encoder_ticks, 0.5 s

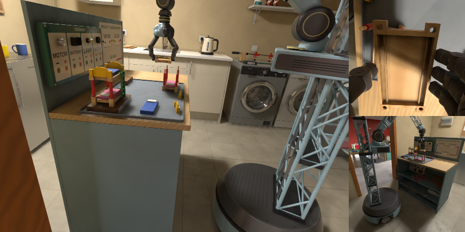R joints -6 37 3 99 -3 44 -19, 741 98 1013, 1 0 -100, 87 50 1, 86, tips 0 -59 176, 30 50 178, 0 50 178, -30 50 178. Torso joints 577. Base. Camera 184 1088 1139, 38 -83 -40, -89 -44 8
1982,2468,2086,3174,2012,2546,1830,86,0,-59,176,30,50,178,0,50,178,-30,50,178,577,0,0,2048

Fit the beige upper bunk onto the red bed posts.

2003,2443,2066,3270,2025,2475,1858,71,0,-49,175,30,44,177,0,45,177,-30,44,177,577,0,0,2048
